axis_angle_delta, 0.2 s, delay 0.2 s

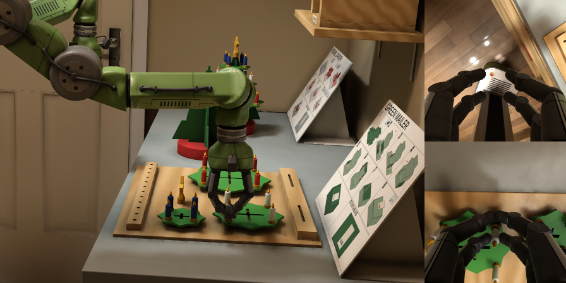R 518 -405 59, 3 -1 -100, -86 50 -3, 0, tips 18 -7 146, 18 6 146, -18 12 147, -18 -13 147. L 440 200 194, -1 1 -100, 35 -94 -1, 26, tips 18 21 146, 18 -21 147, -18 -21 147, -18 21 147. Base. Camera -269 -1545 578, 52 81 -26, 85 -53 6

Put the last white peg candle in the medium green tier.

right position: 0.0 0.0 -0.2; gripper: 1.2; thumb: 0.0 -1.0 0.0; index: 0.0 1.0 0.0; middle: 0.0 0.5 -0.1; ring: 0.0 -0.4 -0.1
left position: 0.0 0.0 0.0; gripper: 1.6; thumb: 0.0 -0.1 0.0; index: 0.0 0.2 0.0; middle: 0.0 0.2 0.0; ring: 0.0 -0.2 0.0
base: 0.0 0.0 0.0
